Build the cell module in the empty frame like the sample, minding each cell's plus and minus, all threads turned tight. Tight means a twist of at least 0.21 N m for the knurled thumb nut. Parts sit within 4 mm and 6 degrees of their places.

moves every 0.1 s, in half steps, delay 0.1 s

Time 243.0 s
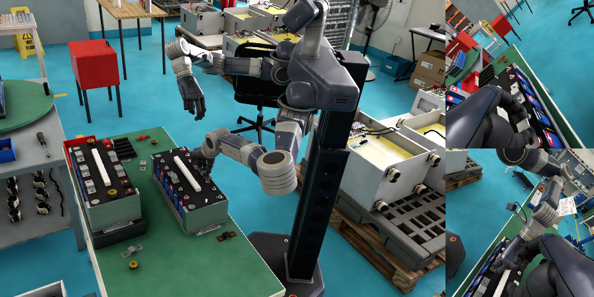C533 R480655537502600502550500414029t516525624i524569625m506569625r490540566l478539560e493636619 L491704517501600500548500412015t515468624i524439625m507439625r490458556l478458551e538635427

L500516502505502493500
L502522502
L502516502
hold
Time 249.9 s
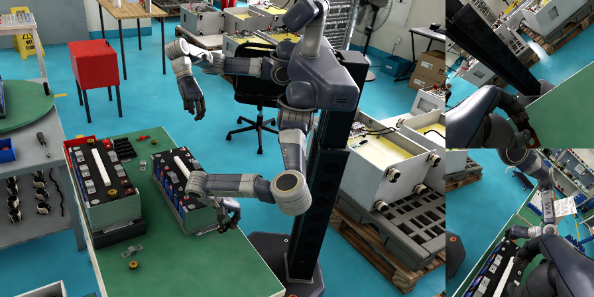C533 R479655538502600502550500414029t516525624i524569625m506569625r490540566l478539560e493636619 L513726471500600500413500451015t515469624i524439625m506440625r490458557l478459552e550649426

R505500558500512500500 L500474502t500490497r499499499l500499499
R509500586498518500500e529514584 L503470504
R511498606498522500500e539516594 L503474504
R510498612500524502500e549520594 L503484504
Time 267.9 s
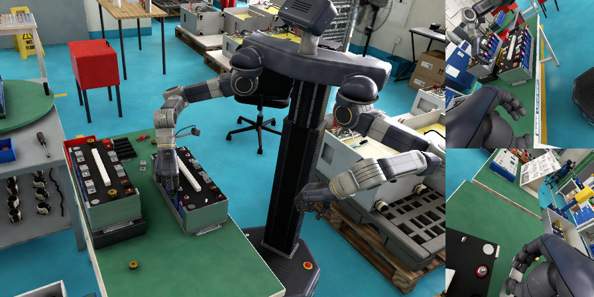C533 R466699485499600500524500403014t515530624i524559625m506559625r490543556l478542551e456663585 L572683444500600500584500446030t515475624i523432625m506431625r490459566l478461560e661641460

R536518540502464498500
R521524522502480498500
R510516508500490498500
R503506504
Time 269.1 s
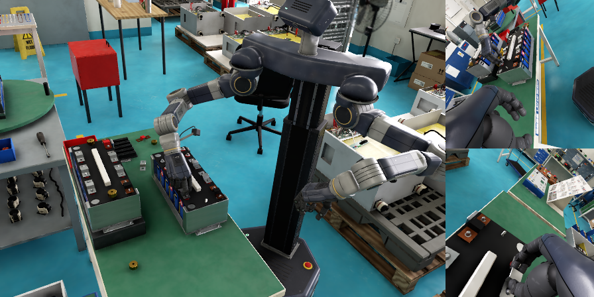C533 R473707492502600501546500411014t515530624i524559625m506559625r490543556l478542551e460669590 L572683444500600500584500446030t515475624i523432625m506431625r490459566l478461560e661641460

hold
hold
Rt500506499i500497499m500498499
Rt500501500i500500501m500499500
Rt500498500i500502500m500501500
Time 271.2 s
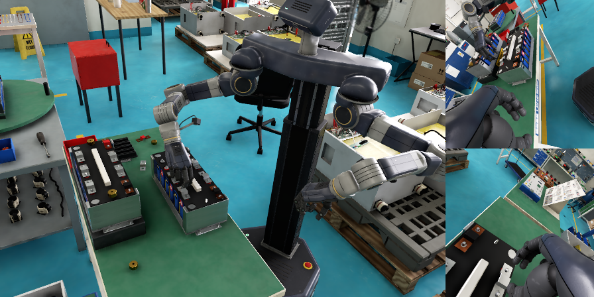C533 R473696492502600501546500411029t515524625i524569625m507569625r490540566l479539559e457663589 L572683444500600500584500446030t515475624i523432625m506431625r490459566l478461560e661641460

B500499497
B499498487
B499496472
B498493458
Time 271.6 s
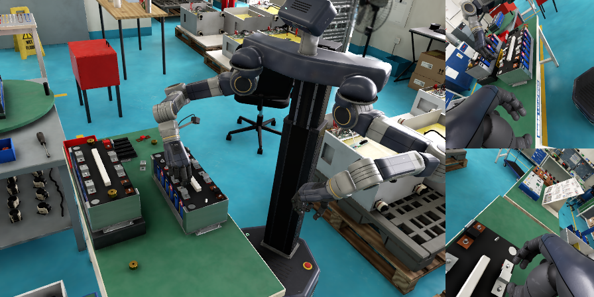C533 R471696496502600501543500410029t515524625i524569625m507569625r490540566l479539559e457663591 L569683445500600500583500444030t515475624i523432625m506431625r490459566l478461560e659641459

B498491447
B497490439
B497489432
B496488429
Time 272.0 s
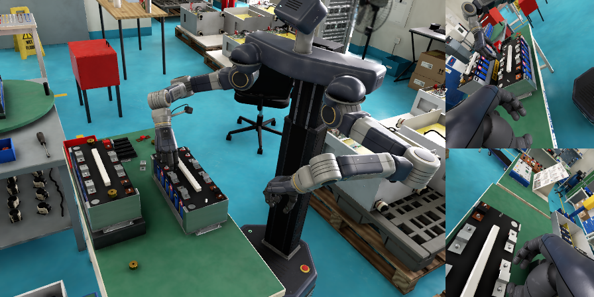C533 R456696523502600500524500403029t515524625i524569625m507569625r490540566l479539559e463663620 L542683453500600500570500429030t515475624i523432625m506431625r490459566l478461560e632641448

B496488429
B496489433
B497490439
B498492448
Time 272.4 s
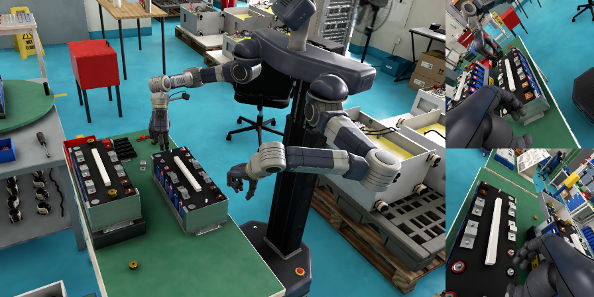C533 R448696554502600500504500400029t515524625i524569625m507569625r490540566l479539559e475663648 L517683468500600500554500416030t515475624i523432625m506431625r490459566l478461560e605641444

B499494459
B499496473
B499498487
hold
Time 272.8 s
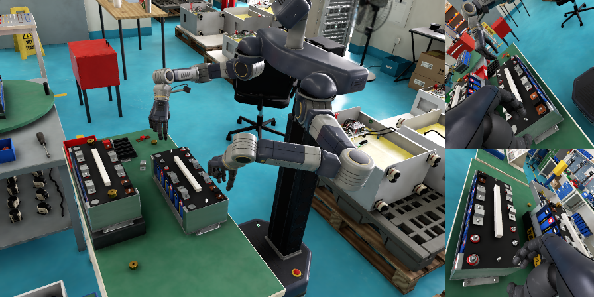C533 R446696567502600499495500400029t515524625i524569625m507569625r490540566l479539559e481663657 L508683475500600500546500411030t515475624i523432625m506431625r490459566l478461560e593641443

hold
hold
hold
hold
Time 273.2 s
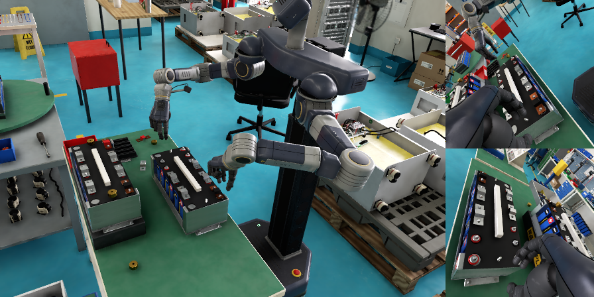C533 R446696567502600500495500400029t515524625i524569625m507569625r490540566l479539559e481663658 L508683475500600500546500411030t515475624i523432625m506431625r490459566l478461560e592641443

hold
hold
hold
R492508520500508500500
R478518541500516500500
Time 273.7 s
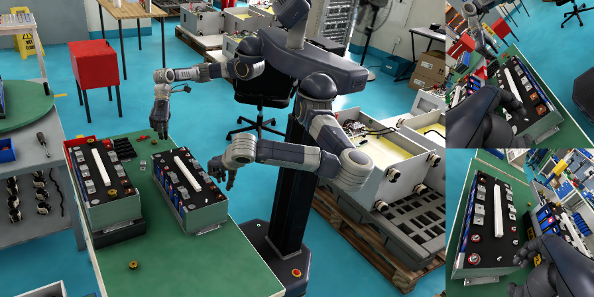C533 R446696567502600500494500400029t515524625i524569625m507569625r490540566l479539559e482663659 L508683475500600500546500411030t515475624i523432625m506431625r490459566l478461560e592641443

R465526562500522500500
R457532574500526502500e542514528
R453536581500530502500e542512526
R453536581500530500500e541514520
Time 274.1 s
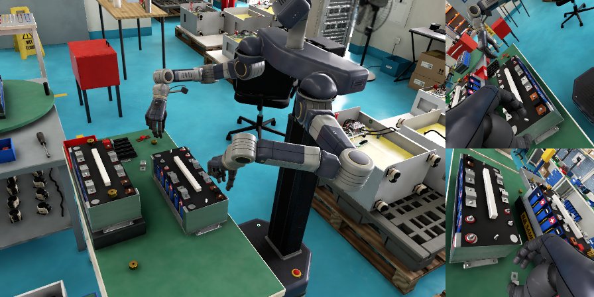C533 R437703581501600500476500403029t515524625i524569625m507569625r490540566l479539559e491667665 L508683475500600500546500411030t515475624i523432625m506431625r490459566l478461560e592641443

R454534578500530500500e536514515
R454534578500530502500e531512512
R455536580500530502500
R453536581502530502500
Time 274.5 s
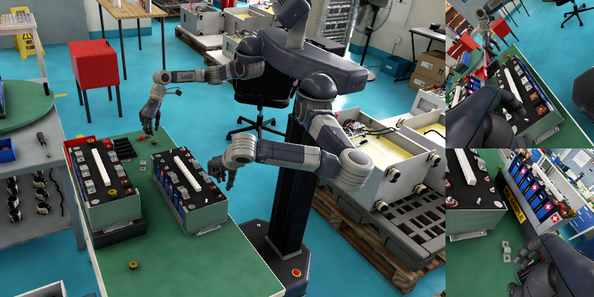C533 R426711599501600499454500411029t515524625i524569625m507569625r490540566l479539559e499670668 L508683475500600500546500411030t515475624i523432625m506431625r490459566l478461560e592641443

R452534579502530502500
R454536578500530502500e511506502
R456540576500530502500e506504501
R459542571502528502500
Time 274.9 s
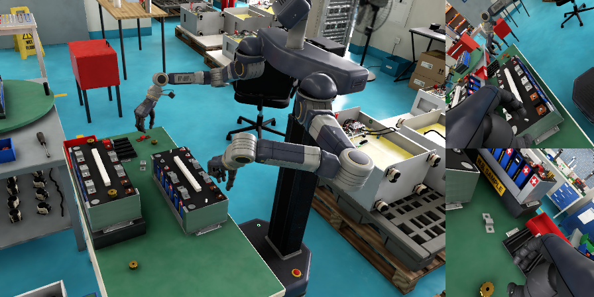C533 R417718614500600499437500422029t515524625i524569625m507569625r490540566l479539559e501672668 L508683475500600500546500411030t515475624i523432625m506431625r490459566l478461560e592641443

R471540551502520502500
R485538527500510500500
R496522511500504500500
hold
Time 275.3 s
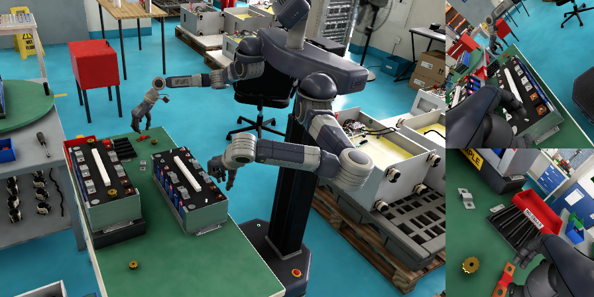C533 R410728626501600500426500433029t515524625i524569625m507569625r490540566l479539559e502674666 L508683475500600500546500411030t515475624i523432625m506431625r490459566l478461560e592641443

hold
hold
hold
R502498498
hold
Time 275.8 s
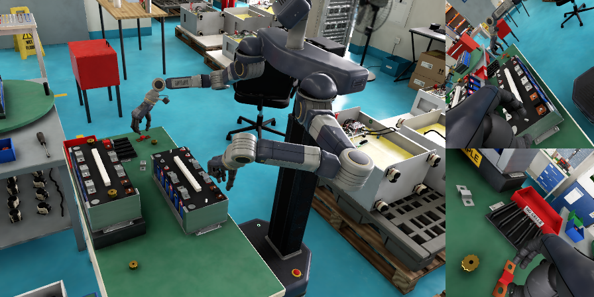C533 R410729626500600500425500433029t515524625i524569625m507569625r490540566l479539559e502675666 L508683475500600500546500411030t515475624i523432625m506431625r490459566l478461560e592641443

hold
hold
R502518500
R500538500
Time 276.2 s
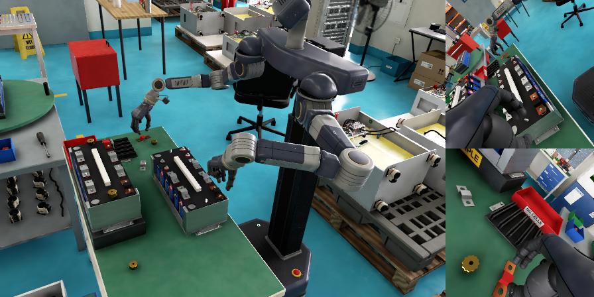C533 R410730626500600500425500433029t515524625i524569625m507569625r490540566l479539559e502675665 L508683475500600500546500411030t515475624i523432625m506431625r490459566l478461560e592641443

R500540500
R500530500500500502500
R502516502
R502504502
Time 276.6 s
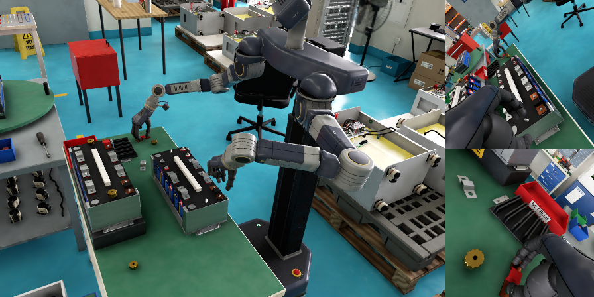C533 R409737626500600500426500433029t515525625i524569625m507569625r490540566l479539559e502678663 L508683475500600500546500411030t515475624i523432625m506431625r490459566l478461560e592641443

hold
hold
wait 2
Rt500506500i500495500m500495500
hold
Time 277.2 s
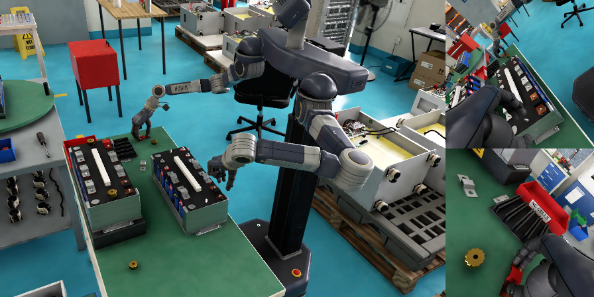C533 R409737626500600500425500433028t515525625i524568625m507568625r490540566l479539559e502678663 L508683475500600500546500411030t515475624i523432625m506431625r490459566l478461560e592641443

Rt500506500i500495500m500495500
Rt500505500i500495500m500495500
Rt500500499i500495500m500495500
Ri500499500m500495500
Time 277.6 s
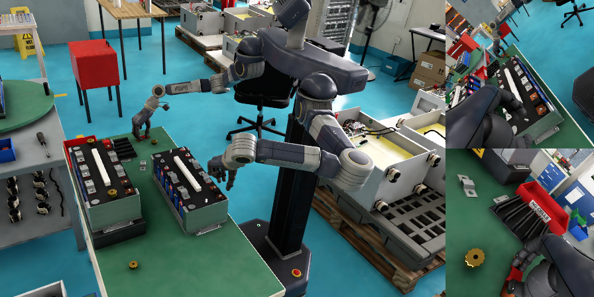C533 R409737626500600500425500433017t515530625i524563626m507563625r490540566l479539559e502678663 L508683475500600500546500411030t515475624i523432625m506431625r490459566l478461560e592641443

Rt501505498i500499499m500499499
Rt501512498i499499499m500499499r500500498l500500499
Rt501514497i499496499m500498498r500500497l500500497
Ri499495499m499496498
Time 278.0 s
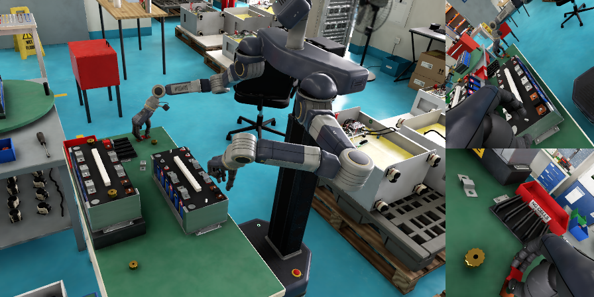C533 R409737626500600500425500433015t515532624i524562625m507562625r490540565l479539558e502678663 L508683475500600500546500411030t515475624i523432625m506431625r490459566l478461560e592641443

R502490500i499493498m499494497r500500497e497490507
R502470500m499494498r500500497l501501498
R500452502l501501498
R502444502i499494498r500500497l501501498
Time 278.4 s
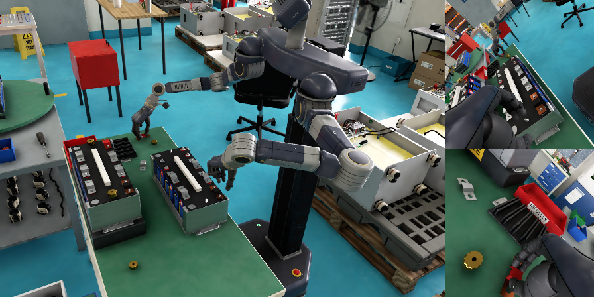C533 R409731626500600500426500433014t515532624i524561625m506562625r490540561l479540555e502676665 L508683475500600500546500411030t515475624i523432625m506431625r490459566l478461560e592641443

R502456500r500500497l500500498
R502480500
Rr500501497l500500498
hold
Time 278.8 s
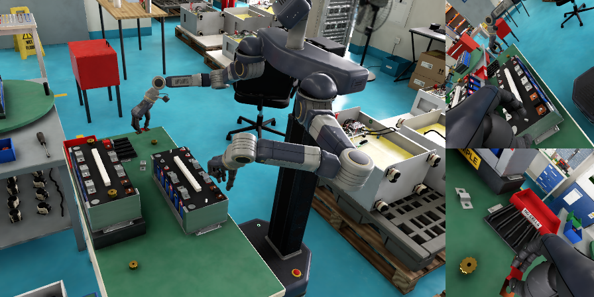C533 R409726626500600500425500433014t515532624i523561625m506562625r490540558l479540553e502674666 L508683475500600500546500411030t515475624i523432625m506431625r490459566l478461560e592641443

R502498500
R502484500t500511497r499501499l500501499
R504462499
R514442487500492500500e495474515
R533428463500478500500r500502499l500501499e495468517
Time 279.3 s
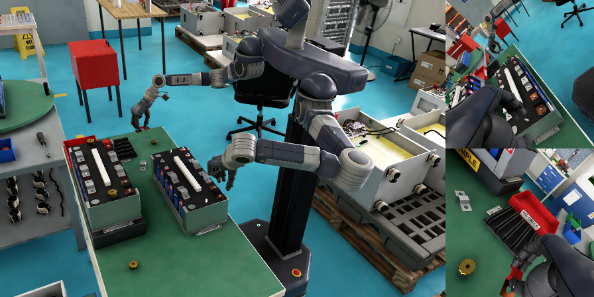C533 R410721626500600500426500433014t514532624i523561625m506562625r490541557l478541551e501671668 L508683475500600500546500411030t515475624i523432625m506431625r490459566l478461560e592641443

R553432441500466498500e496476513
R568452423498456498500e497488505
R578470411498450498500e493498497
R582478408500448498500e484500491
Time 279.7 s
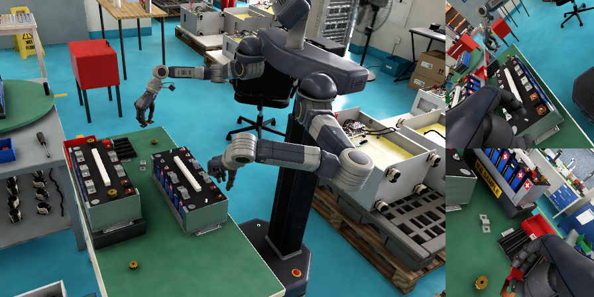C533 R422708611500600500448500415014t514532624i523561625m506562625r490543556l478542551e501668670 L508683475500600500546500411030t515475624i523432625m506431625r490459566l478461560e592641443

R581482406500446498500e475498489
R580482409498446498500e468496484
R580482409499446496500e461496479
R580480409499448496500e451494471
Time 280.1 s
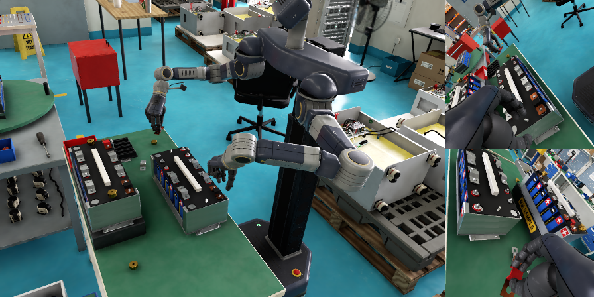C533 R440704591501600500487500401014t514532624i523561625m506562625r490543556l478542551e495667667 L508683475500600500546500411030t515475624i523432625m506431625r490459566l478461560e592641443

R582480408500448498500e446494466
R580482409500448498500e440492457
R577486414500450498500e439492449
R568492423500456498500e444496446
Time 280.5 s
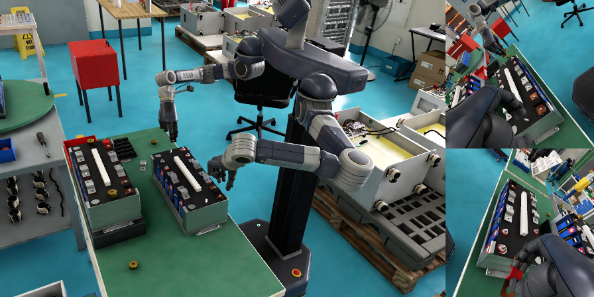C533 R458700570503600501527500404014t514532624i523561625m506562625r490543556l478542551e482665657 L508683475500600500546500411030t515475624i523432625m506431625r490459566l478461560e592641443

R552504443500466498500e460502453
R532516465498480498500e479506467
R517518484498490500500
R507510496
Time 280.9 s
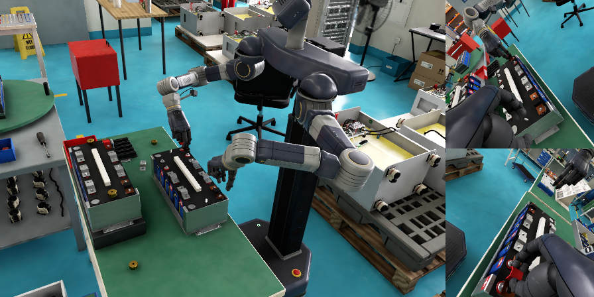C533 R467702559503600502548500412014t514532624i523561625m506562625r490543556l478542551e476666650 L508683475500600500546500411030t515475624i523432625m506431625r490459566l478461560e592641443

hold
hold
hold
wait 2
R500500502
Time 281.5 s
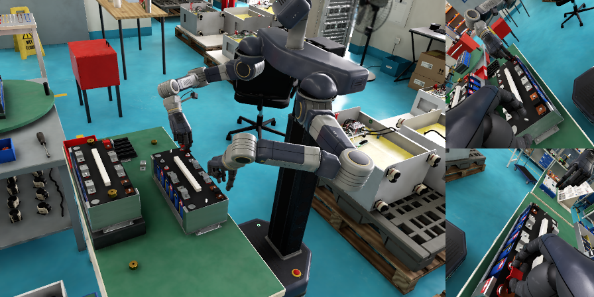C533 R468703559503600501548500412014t514532624i523561625m506562625r490543556l478542551e476666650 L508683475500600500546500411030t515475624i523432625m506431625r490459566l478461560e592641443

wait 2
R500498502
hold
R502502502
R505510503500502498500
R505516503500504498500
R502518502
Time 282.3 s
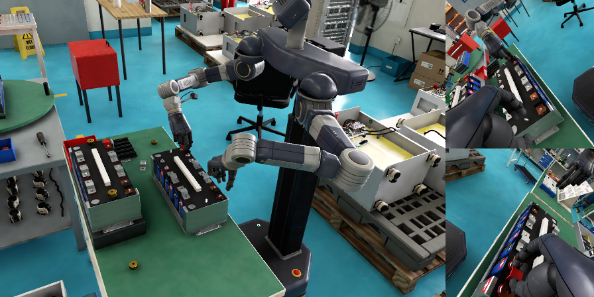C533 R468705559504600501547499412014t514532624i523561625m506562625r490543556l478542551e478668651 L508683475500600500546500411030t515475624i523432625m506431625r490459566l478461560e592641443

R502514502
hold
hold
hold
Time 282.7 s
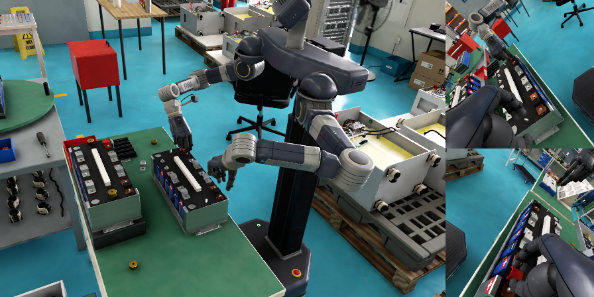C533 R468707559504600501547499412014t514532624i523561625m506562625r490543556l478542551e478669651 L508683475500600500546500411030t515475624i523432625m506431625r490459566l478461560e592641443

Rt500505499i500497499m500497499
Rt501500500i500499500m500499500
Rt500498500i500502500m500502500
Rt500497500i500503500m500503500
R500500502t500496500i500504500m500504500
Rt500493500i500505500m500505500r500499502l500499501
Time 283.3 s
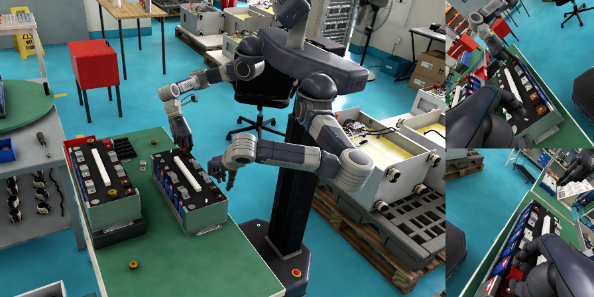C533 R468707559504600501547499412017t514531624i524564625m506564625r490543556l478542551e478668650 L508683475500600500546500411030t515475624i523432625m506431625r490459566l478461560e592641443

Rt500492500r500497503l501497503
Rt500491501r500498506l500499504
Rt500490501i500501500r500499504l500499503
Ri500501500l501499506
